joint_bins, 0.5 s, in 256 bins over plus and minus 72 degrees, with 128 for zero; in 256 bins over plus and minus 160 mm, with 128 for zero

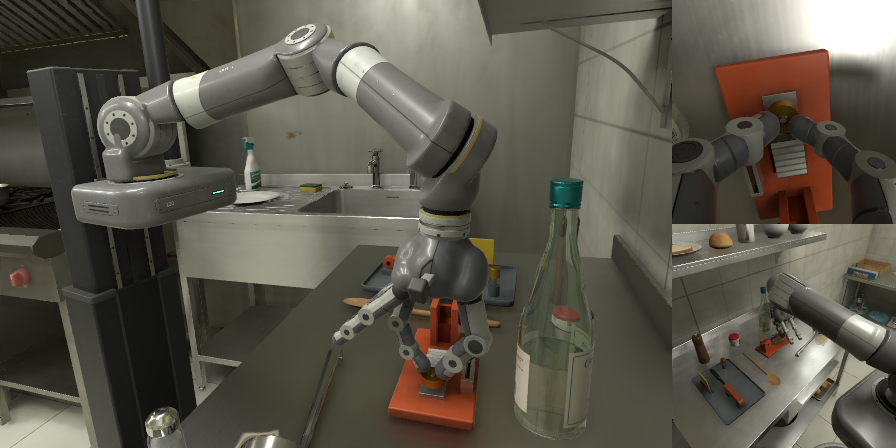R joints -24 72 -58 72 34 84 118, 713 -73 61, -7 0 -100, -100 -3 7, 7, tips 0 -16 176, 30 125 157, 0 14 177, -30 125 157. Torso joints 884. Camera 902 -577 389, -53 81 -25, 84 53 -5

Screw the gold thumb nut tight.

127 130 123 128 131 134 147 18 128 128 128 128 128 128 128 128 129 128 128 128 129
